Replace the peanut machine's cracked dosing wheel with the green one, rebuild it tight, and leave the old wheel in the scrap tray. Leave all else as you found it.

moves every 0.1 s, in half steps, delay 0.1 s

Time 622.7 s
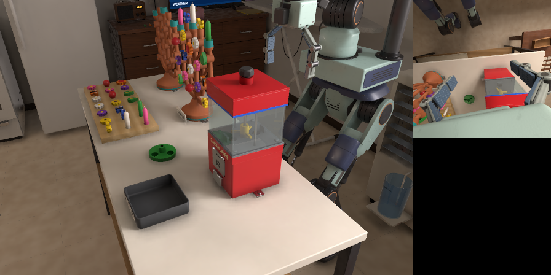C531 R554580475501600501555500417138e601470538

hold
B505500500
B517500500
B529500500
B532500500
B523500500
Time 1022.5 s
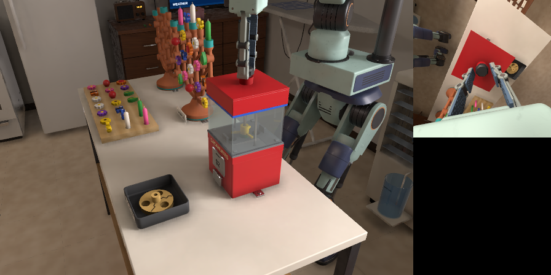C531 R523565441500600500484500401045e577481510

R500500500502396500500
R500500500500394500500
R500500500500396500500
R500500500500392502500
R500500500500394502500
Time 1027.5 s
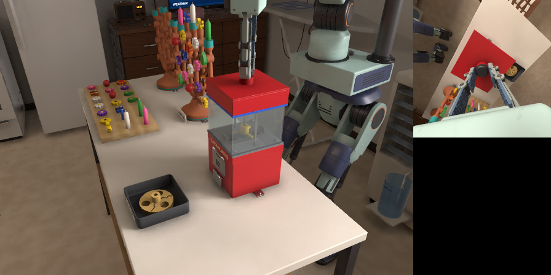C531 R523566441501600500463501407034e577482508

R498498500498552502500
R498498500500554500500
R498498500500554500500
R498498500500552500500
R498498502500552500500
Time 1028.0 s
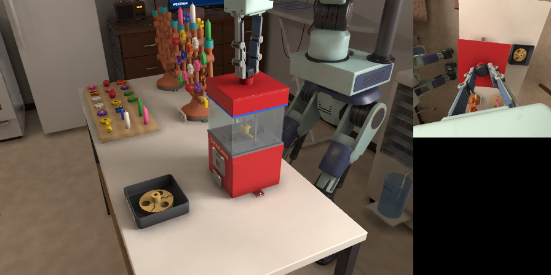C531 R523566441501600500423501437034e579482507

R498498502500550500500
R500500500500498500500
hold
hold
hold
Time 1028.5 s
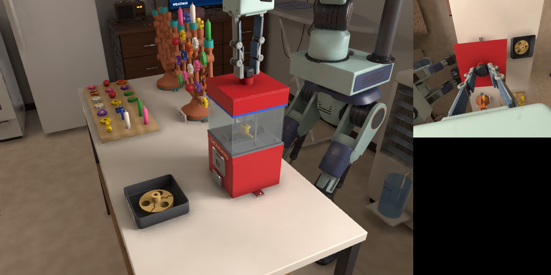C531 R523566441501600500417501444034e579482507

hold
R500500500500518500500
R500500500500538500500
R500498500500550500500
R500498500500546500500
R500498500500528500500
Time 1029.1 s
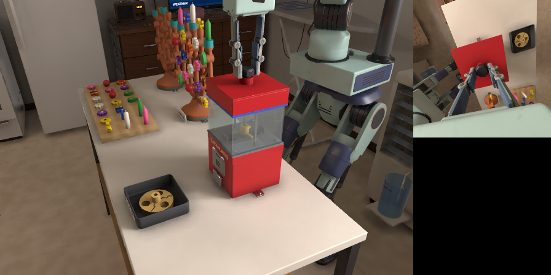C531 R523566441501600500405501469032e580482506

hold
R500498500500504500500
hold
R500498500500506500500
R500498500500518500500
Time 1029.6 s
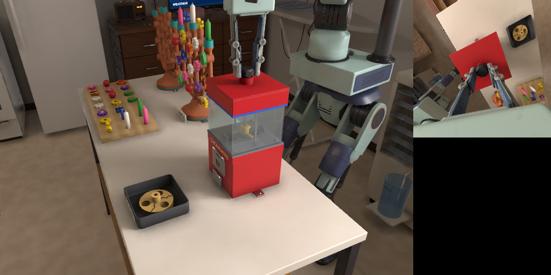C531 R523566441501600500403501476032e581482506

R500498500500530500500
R500498500500522500500
R500498500500510500500
hold
hold
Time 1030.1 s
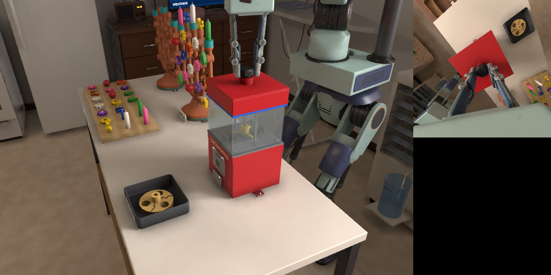C531 R523566441501600500401501489032e581482505

hold
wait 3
R500496500500504500518
R500494500
hold
hold
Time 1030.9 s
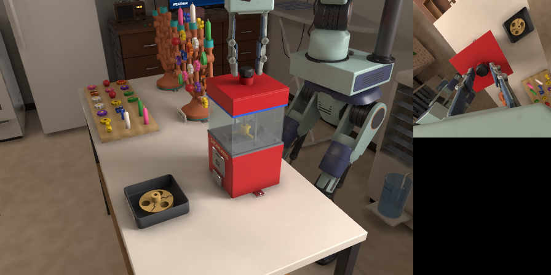C531 R523565441501600500400501490050e581482505

R502492500
R502482502
R500470502
R500464502500498500540
R499468512500494500540
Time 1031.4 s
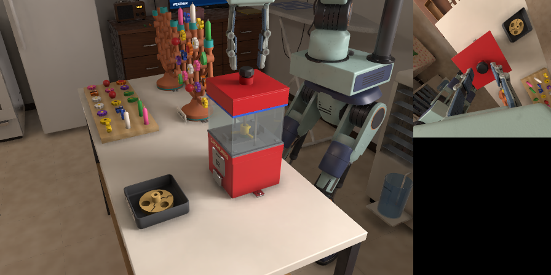C531 R523559441501600500400501490050e582481506

R501476526500490500540
R501482542500482500540
R501486556500474500533
R502490570500468500500
R503494578500464502500
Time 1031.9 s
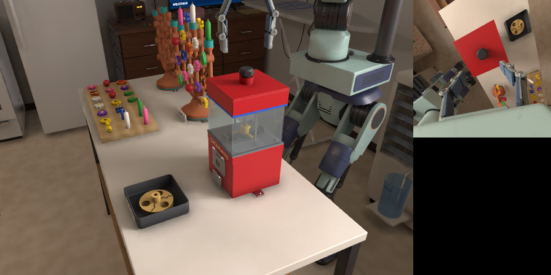C531 R523554454500600500404500471100e585476517

R502494582502462502500
R501494580502462500500
R500496572502466500500
R501498562500472500500
R502498548500480500500
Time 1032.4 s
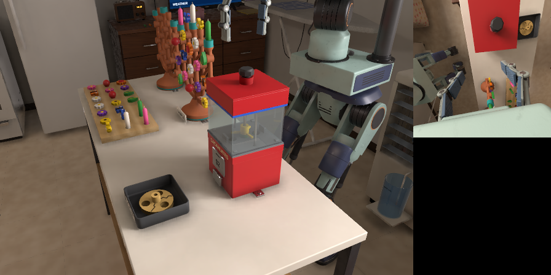C531 R524553474500600499419499441100e590470531

R502498532502486500500
R502500514
R500500504502498500500
hold
hold
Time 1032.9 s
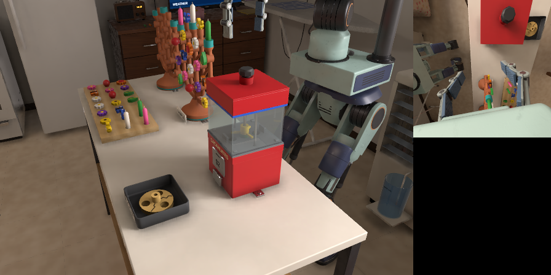C531 R524553479500600500423500436100e592470534

hold
hold
hold
R498502498
hold
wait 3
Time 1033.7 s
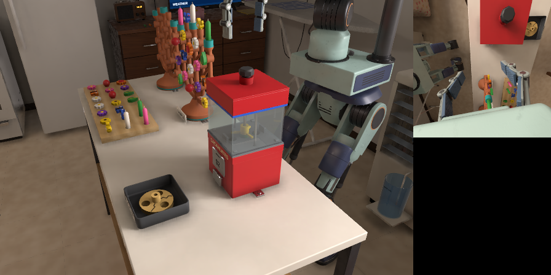C531 R524553478500600500423500436100e591470534

hold
hold
hold
hold
hold
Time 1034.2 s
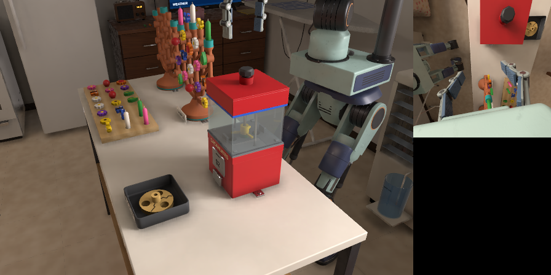C531 R524553478500600500423500436100e591470534

hold
hold
hold
hold
hold
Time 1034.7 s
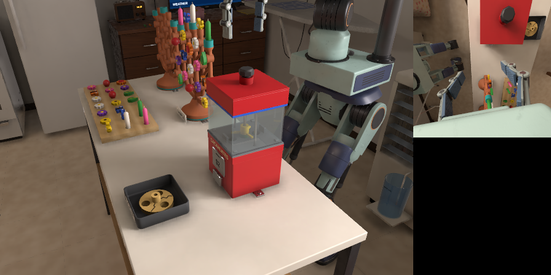C531 R524553478500600500423500436100e591470534

done
